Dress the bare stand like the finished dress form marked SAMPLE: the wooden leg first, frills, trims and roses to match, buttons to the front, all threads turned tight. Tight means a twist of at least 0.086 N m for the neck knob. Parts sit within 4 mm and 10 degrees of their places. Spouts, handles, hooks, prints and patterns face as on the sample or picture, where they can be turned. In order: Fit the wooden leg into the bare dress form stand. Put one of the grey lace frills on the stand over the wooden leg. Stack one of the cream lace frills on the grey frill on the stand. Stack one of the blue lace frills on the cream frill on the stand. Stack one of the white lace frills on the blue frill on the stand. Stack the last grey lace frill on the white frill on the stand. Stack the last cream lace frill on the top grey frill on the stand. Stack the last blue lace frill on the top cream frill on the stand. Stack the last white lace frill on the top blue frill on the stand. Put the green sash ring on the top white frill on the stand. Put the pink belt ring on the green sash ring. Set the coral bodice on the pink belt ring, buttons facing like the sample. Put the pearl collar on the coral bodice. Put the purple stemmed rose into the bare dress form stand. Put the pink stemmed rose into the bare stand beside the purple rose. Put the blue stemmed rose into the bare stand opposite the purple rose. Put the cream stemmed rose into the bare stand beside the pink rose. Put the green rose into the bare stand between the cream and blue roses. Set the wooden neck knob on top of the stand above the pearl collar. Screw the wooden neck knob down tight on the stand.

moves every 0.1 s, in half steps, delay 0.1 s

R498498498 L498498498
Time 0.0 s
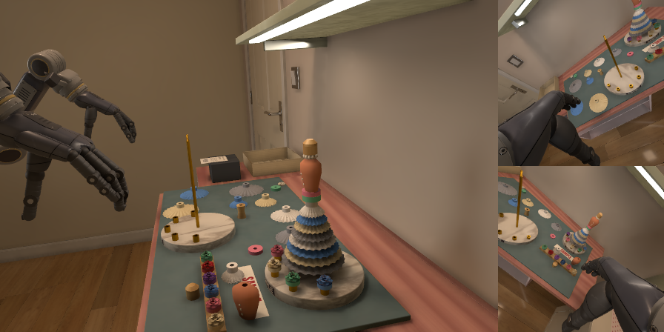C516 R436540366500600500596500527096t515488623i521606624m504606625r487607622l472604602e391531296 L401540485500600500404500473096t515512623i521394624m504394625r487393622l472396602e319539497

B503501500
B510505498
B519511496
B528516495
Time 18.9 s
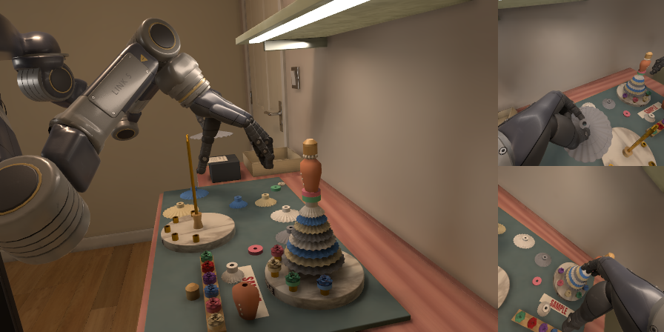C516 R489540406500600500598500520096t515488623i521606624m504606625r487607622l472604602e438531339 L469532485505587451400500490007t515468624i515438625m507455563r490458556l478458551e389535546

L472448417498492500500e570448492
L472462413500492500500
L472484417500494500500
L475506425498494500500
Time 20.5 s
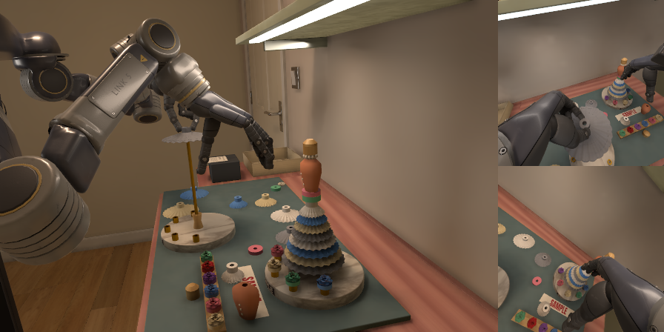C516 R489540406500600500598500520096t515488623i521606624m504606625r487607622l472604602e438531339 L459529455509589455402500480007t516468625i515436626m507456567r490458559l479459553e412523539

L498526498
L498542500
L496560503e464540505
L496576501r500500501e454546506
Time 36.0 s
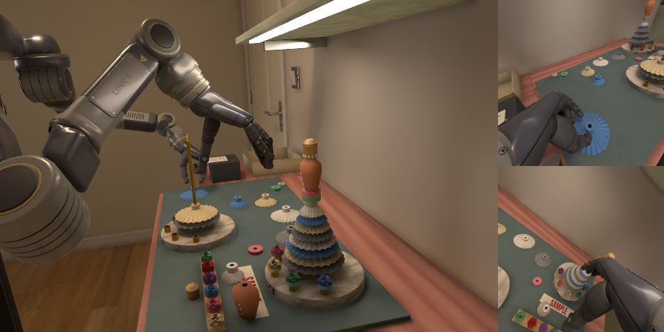C516 R489540406500600500598500520096t515488623i521606624m504606625r487607622l472604602e438531339 L446586532495587450401500511020t515478625i515429626m507457574r490460566l478461560e347527552

L496518486500498502500
L497510492e498528484
Le498552470
Le499560462
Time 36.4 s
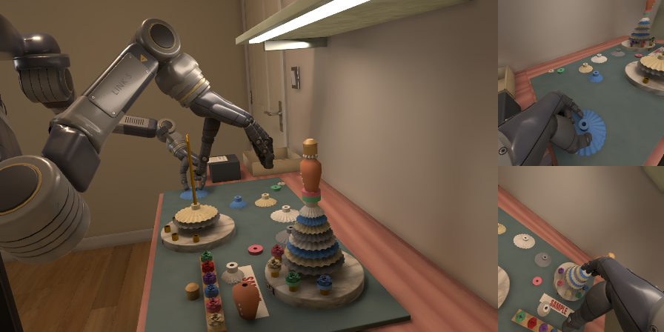C516 R489540406500600500598500520096t515488623i521606624m504606625r487607622l472604602e438531339 L445590529494587450400499510020t515478625i515429626m507457574r490460566l478461560e347532550

Le504560459
Le510560458
Le514558456
Le518554455
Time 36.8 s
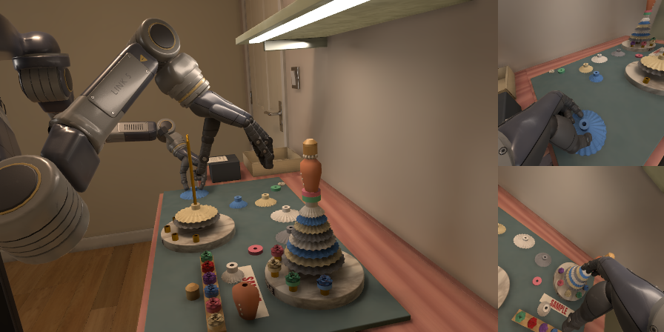C516 R489540406500600500598500520096t515488623i521606624m504606625r487607622l472604602e438531339 L445590529495587450400499510020t515478625i515429626m507457574r490460566l478461560e347545540

Le524550454
Le528546454
Lt500494500i500508500e526536458
L500500498500502498500e518522473
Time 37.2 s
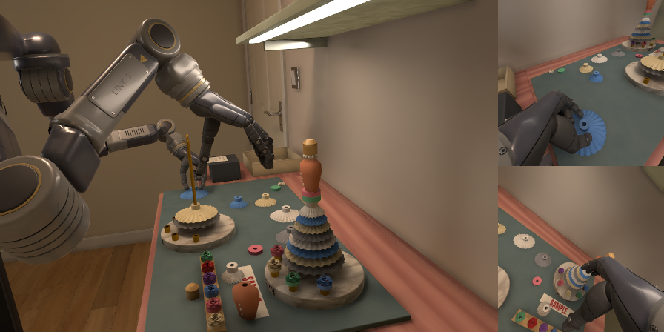C516 R489540406500600500598500520096t515488623i521606624m504606625r487607622l472604602e438531339 L445590529495587450400499510020t515478625i515429626m507457574r490460566l478461560e352557530

Lt500495500i501508499e510510488
Lt500495500i501508499
Lt500495500i501507500
Lt500497499i500504499l500500499
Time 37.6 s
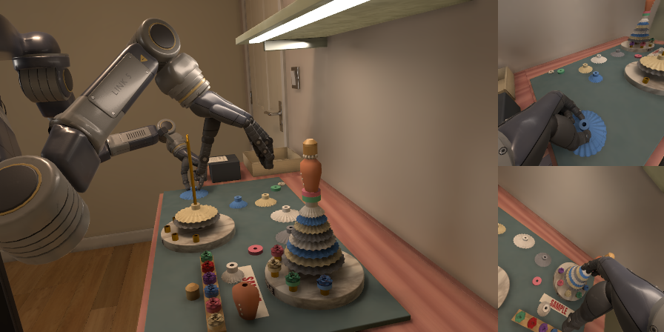C516 R489540406500600500598500520096t515488623i521606624m504606625r487607622l472604602e438531339 L445591529495587450401500510010t515472625i516437626m507457574r490460566l478461560e354560526

Lt500493497i501507497m500500498r500500498l500500498
Lt501490497i501508497m500500497r500500497l501500497
L498494498t501494498i501504498m500500497r500500497
L498480498t501495499m500500497r500500497l501499497
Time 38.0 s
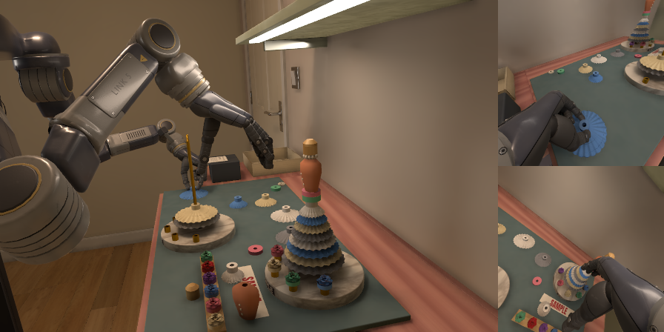C516 R489540406500600500598500520096t515488623i521606624m504606625r487607622l472604602e438531339 L445591529495587450401500510009t515472624i516439625m507457573r490460564l479461558e354560526

L497462496m500500497r500500497
L501446482m500500497l500500498
L505434465500498500500i500505499m500500497r500499498l500500499
L507424449500496500500
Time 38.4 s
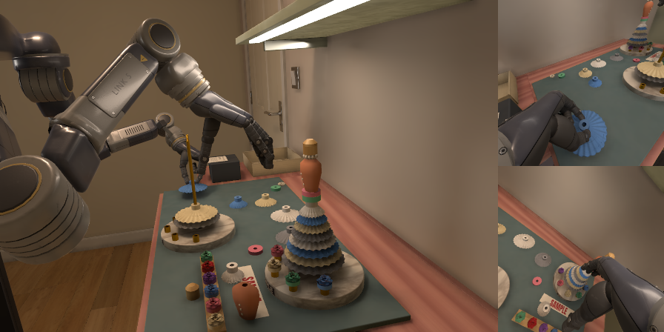C516 R489540406500600500598500520096t515488623i521606624m504606625r487607622l472604602e438531339 L446583528495587450401500510009t515471624i516438625m507456569r490460561l479460555e354559527

L509416436500496500500e508490517
L511416432498496500500t501494499i501506499r499499499l500499499e514484524
L510418430498496500500t501492498i501507498m500499498r499499498
L511418432t501491498i502509497l500499498
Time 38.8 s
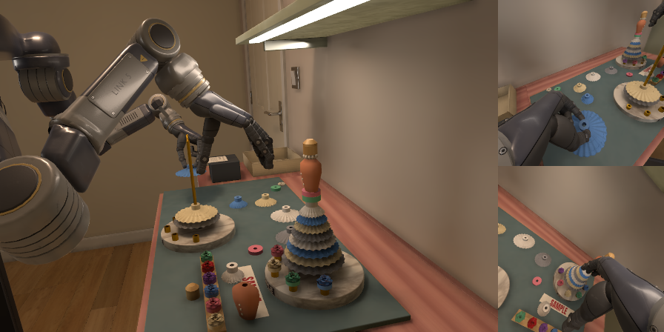C516 R489540406500600500598500520096t515488623i521606624m504606625r487607622l472604602e438531339 L448565515496587450400500507009t515471624i515438625m507456567r490459560l479460554e356557531

L511418432498496500500t501490498i502510497m500500497r500499498
L510418430t501489497i501510497m500500498r500499498l500500498
L512418428500496500500m500499498e559456546
L512420428500496500500t501488497i501511497r500499499e567448545
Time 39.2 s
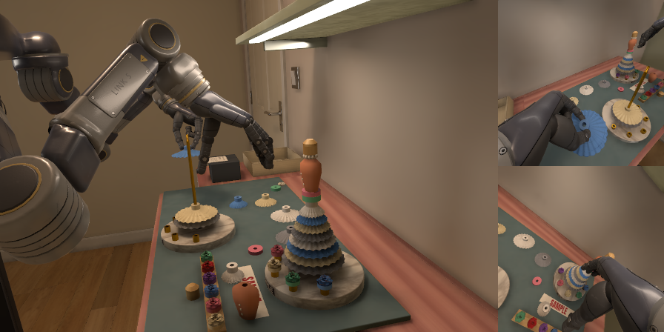C516 R489540406500600500598500520096t515488623i521606624m504606625r487607622l472604602e438531339 L451547499497587450400500505008t515471624i516439625m507456564r490458557l478459552e365551538

L512422426498496498500r500499499e576444536
L513426423498496498500
L515432419498496500500
L516440413500496500500
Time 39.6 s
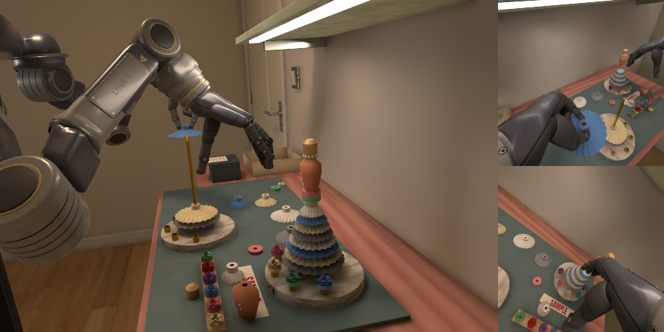C516 R489540406500600500598500520096t515488623i521606624m504606625r487607622l472604602e438531339 L454530483499587450400500502008t515470624i515439626m507455563r490457556l478459551e382538547

L517456409500496500500
L515482409498496500500t502491498l500499500e582456476
L513504419498496498500e561476473
L508516442t502494499i501507498
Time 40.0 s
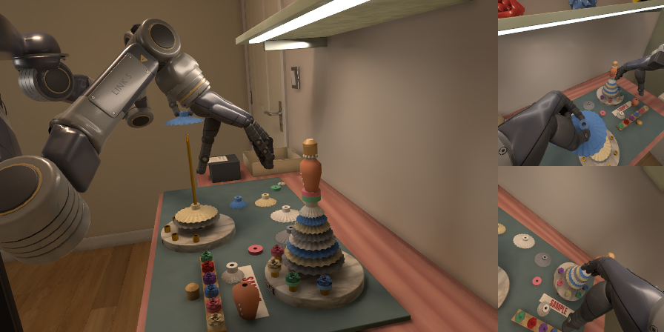C516 R489540406500600500598500520096t515488623i521606624m504606625r487607622l472604602e438531339 L458521463500587450400499499009t515470624i515439626m507455563r490457556l478459551e404525544

L505518467t501495499i501505499m500501501r500501501l501501501
L502510486m500501502r500501502l501501502
L498502498500498500500m500501503r500501502
L496500501r500500502
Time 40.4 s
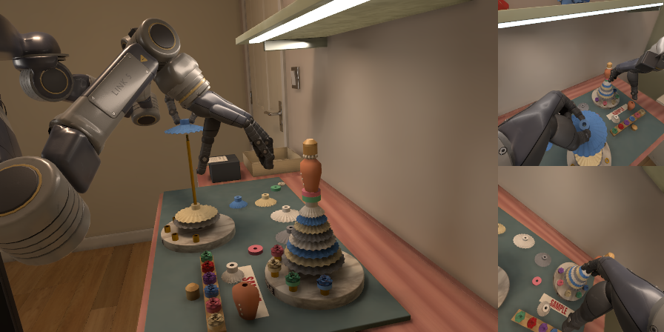C516 R489540406500600500598500520096t515488623i521606624m504606625r487607622l472604602e438531339 L460524454501587450400500498009t515471624i516439626m507456564r490458557l478459552e410525540

hold
L498504500
L500516502
L500524502
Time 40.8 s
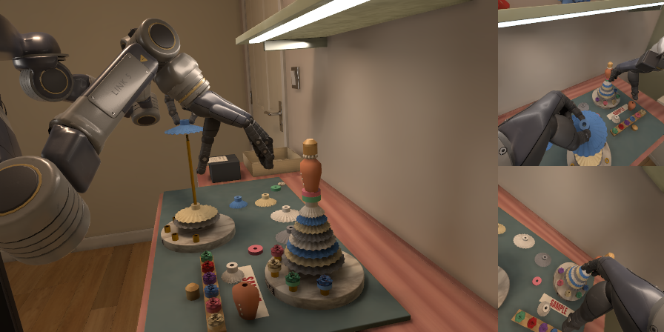C516 R489540406500600500598500520096t515488623i521606624m504606625r487607622l472604602e438531339 L460525454501587450400500497009t515471624i516439626m507456566r490458559l478459553e410525540

L498526502
L498528502
L498526500
L498532500
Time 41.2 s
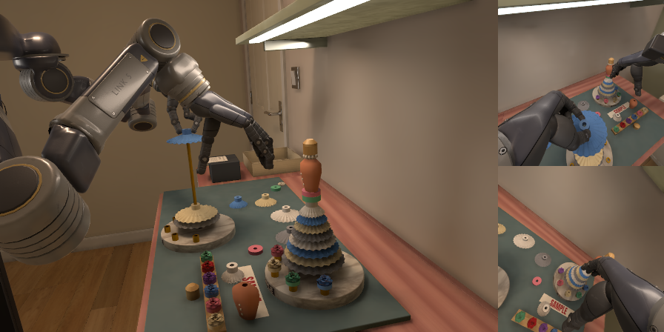C516 R489540406500600500598500520096t515488623i521606624m504606625r487607622l472604602e438531339 L460531455501587450400500497009t515471624i516439626m507456566r490458559l478459553e406530540

L498552500e470532500
L498570500e457544498
L498584500e448554491
L498594500e441556486
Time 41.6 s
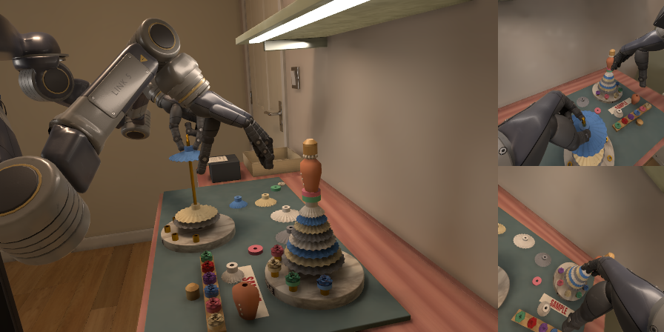C516 R489540406500600500598500520096t515488623i521606624m504606625r487607622l472604602e438531339 L460542455501587450400500498009t515471624i516439626m507456566r490458559l478459553e400537540

L498596500e439552484
L498590500t501493498i501507497e443544484
L498578500t501491498i501508497m499500499r500500499e453534484
L496562501t501490497i501509497r500500498l500500499e466524489
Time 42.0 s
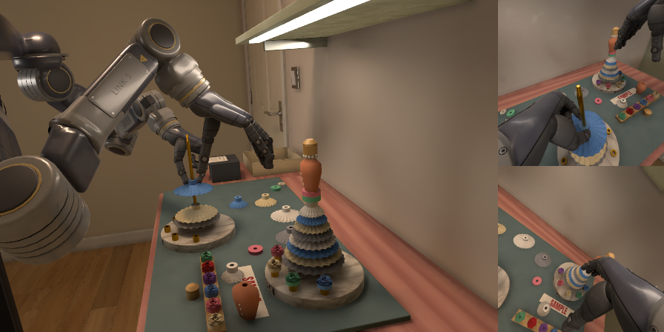C516 R489540406500600500598500520096t515488623i521606624m504606625r487607622l472604602e438531339 L460563455501587450400500498009t515471624i516439626m507456566r490458559l478459553e387549536

L496542501t501493498i500506498m500499498
L498524500t501495499i500505499m500499500
L498508500500498500500m500500501r500500501l501500501
L498502500500498502500t501497499i501504499
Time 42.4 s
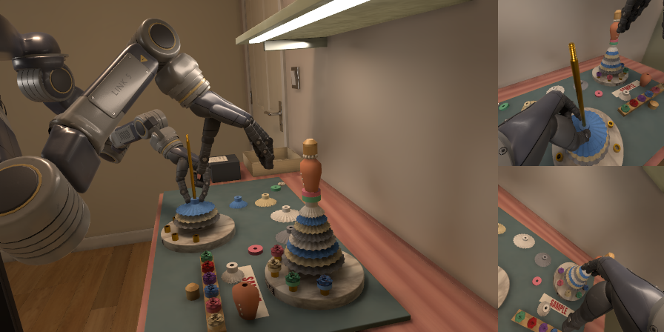C516 R489540406500600500598500520096t515488623i521606624m504606625r487607622l472604602e438531339 L460573455501587450400500497009t515471624i515439625m506455565r490458557l478459552e381553534

Lt500499500i500501500m500500499r499500500l500500501
L498500500500502500500t500501500i500499500m500500499r500500499l499500499
Lt500502500i500498500
Lt500503500i500496500
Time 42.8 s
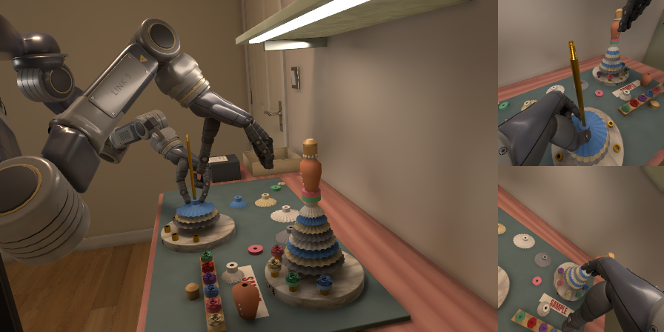C516 R489540406500600500598500520096t515488623i521606624m504606625r487607622l472604602e438531339 L460573455501587450400500497010t516472624i516438626m506455565r490458558l478459553e381553534

L498500500t500505500i500493500m500500501r500500501l501500501
Li499492500m500501505r500502503l500500503
Lm500500504r500503504l501502505
Lm500500506r500503504l501501504
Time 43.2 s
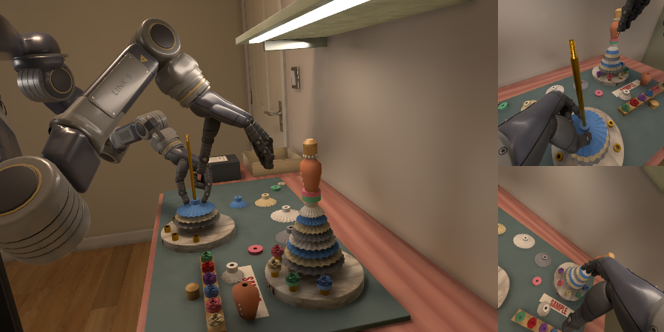C516 R489540406500600500598500520096t515488623i521606624m504606625r487607622l472604602e438531339 L460574455501587450400500498018t515477624i515431626m506456566r490459559l478459553e381553534

L498496502m500500505r500500502l501500502
L497482510m500501504r500500502l500500502
L499466520m500500502r500500502l500501502
L502458526500496500500m500500501r500500502
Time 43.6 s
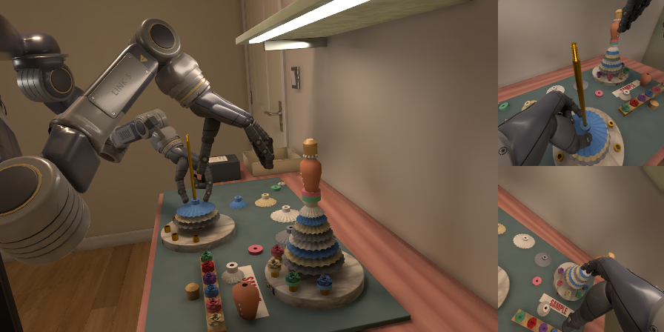C516 R489540406500600500598500520096t515488623i521606624m504606625r487607622l472604602e438531339 L460572456501587450400500498020t515478624i515428626m506457573r490461563l478460557e381552535

L506464531500492500500l501500501
L527486535500486500500r500499501
L549508535500480500500r500499501e514498498
L570526537500474500500r500499501e523502489
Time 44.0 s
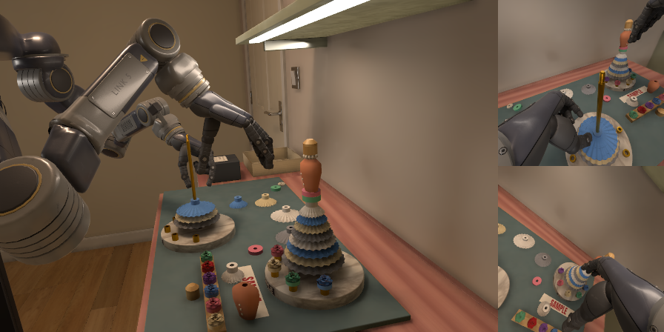C516 R489540406500600500598500520096t515488623i521606624m504606625r487607622l472604602e438531339 L464565462504587450400500491020t515478624i515428626m507457574r490460565l479461559e382550537

L584534537502470498500e531508479
L590536534502468498500e541508474
L592530534500468500500e549502475
L594524533500466500500e557496474
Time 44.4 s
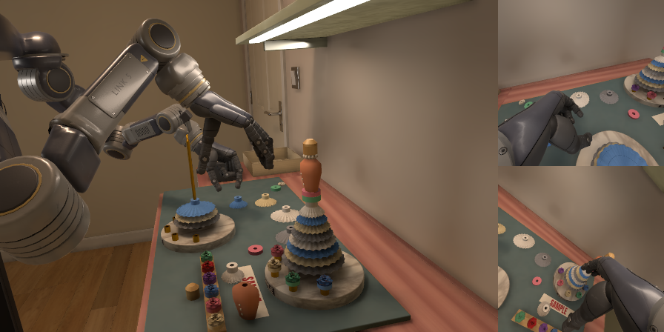C516 R489540406500600500598500520096t515488623i521606624m504606625r487607622l472604602e438531339 L482572470515587453405500470020t515478624i515428626m507457574r490460566l479461559e389550534

L595520531500466498500e563490473
L592518525500468498500e564486469
L584518521502470498500e562484465
L560522508502476498500
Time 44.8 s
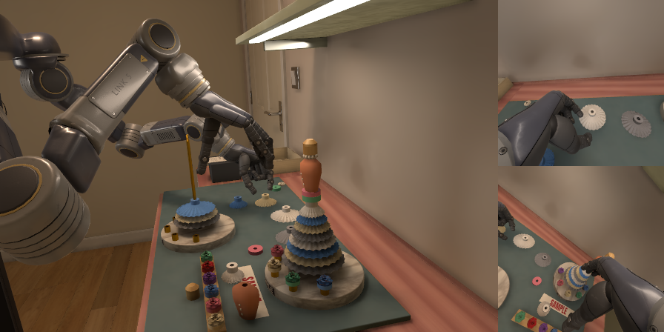C516 R489540406500600500598500520096t515488623i521606624m504606625r487607622l472604602e438531339 L504577477525587457415499448020t515478624i515428626m507457574r490460566l479461559e402548528

L536522497500484498500
L514514496500492498500
L502504500
hold
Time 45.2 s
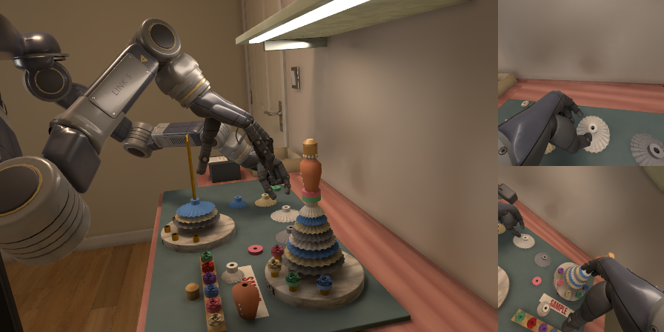C516 R489540406500600500598500520096t515488623i521606624m504606625r487607622l472604602e438531339 L513582478531587461422500438020t515478624i515428626m507457574r490460566l479461559e409547522

hold
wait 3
L496498503
hold
hold
